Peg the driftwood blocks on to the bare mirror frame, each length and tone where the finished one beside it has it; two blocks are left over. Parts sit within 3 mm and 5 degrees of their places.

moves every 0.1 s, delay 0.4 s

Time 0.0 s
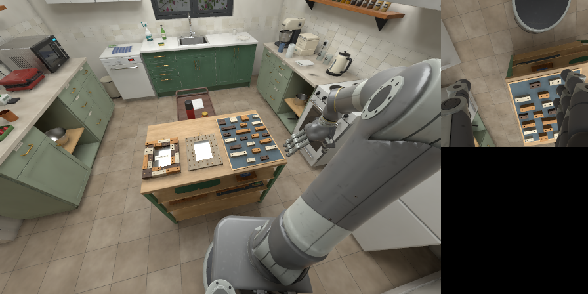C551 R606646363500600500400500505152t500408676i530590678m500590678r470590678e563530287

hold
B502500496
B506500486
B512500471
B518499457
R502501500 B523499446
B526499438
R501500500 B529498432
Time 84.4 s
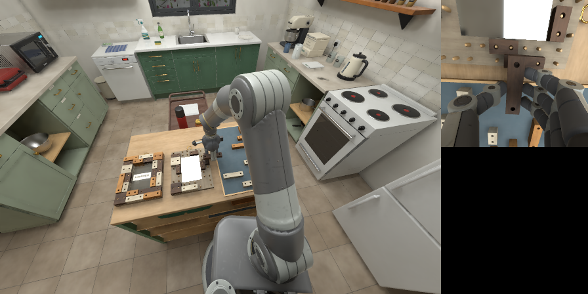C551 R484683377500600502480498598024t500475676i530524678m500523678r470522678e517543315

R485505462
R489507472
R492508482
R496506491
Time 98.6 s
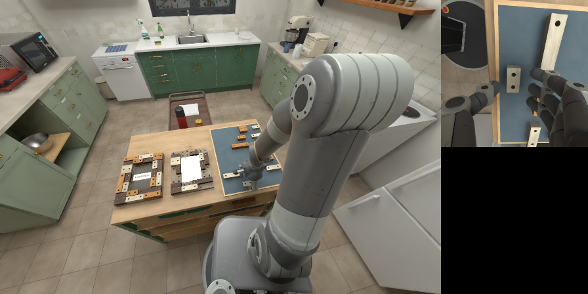C551 R538687342499600504480496598049t500463676i530536678m500535678r470535678e539530295

R500515501t500506500i500495500m500495500r500495500
R500507500t500506500i500495500m500495500r500495500
Rt500506500i500495500m500495500r500495500
R500500500t500506500i500495500m500495500r500495500
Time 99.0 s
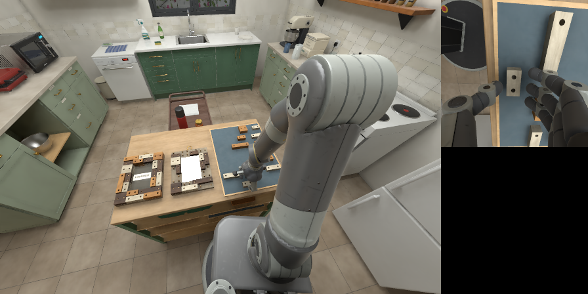C551 R538693342499600504480496598039t500468676i530531678m500530678r470531678e539533303

Rt500506500i500495500m500495500r500495500
Rt500501500i500495500m500499500r500495500
Rt500504498i500499499m500498499r500499499
Rt500507497i500498499m500497499r500498499
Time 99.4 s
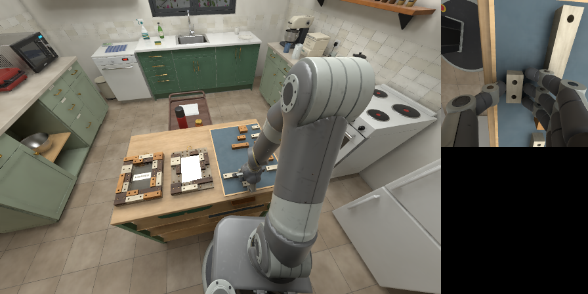C551 R538696343499600504480496598027t500474676i530525678m500525678r470525678e539534305

Rt500510496i500497498m500496498r500497498
R500499500
R500494500i500496499m500495499r500496499
R500487500m500495499
R497478501500506500500
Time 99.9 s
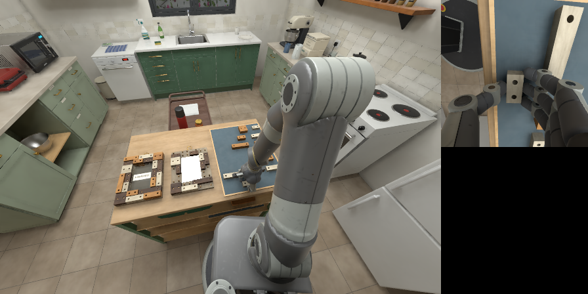C551 R538696343499600504480496598024t500476676i530524678m500524678r470524678e539534305

R492472503500512500500
R479478510500516500500
R467488517500517500500
R461495520499517500500
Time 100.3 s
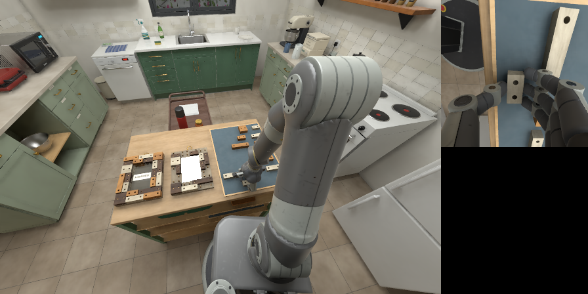C551 R538692342499600504482496598024t500476676i530524678m500524678r470524678e538531299

R459497518499517500500
R458498512500518500500
R457499507501518500500
R456499504501517500500
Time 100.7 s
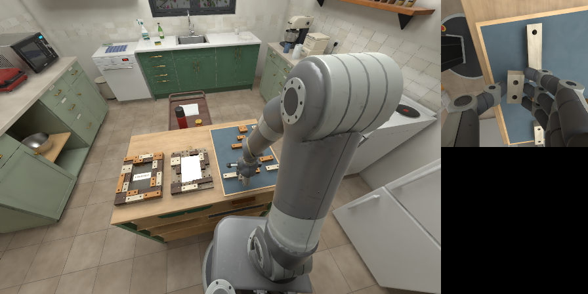C551 R527684348500600504506496600024t500476676i530524678m500524678r470524678e531530295

R455499501500517501500
R456500499500517501500
R456500497500518501500
R456500496500518500500
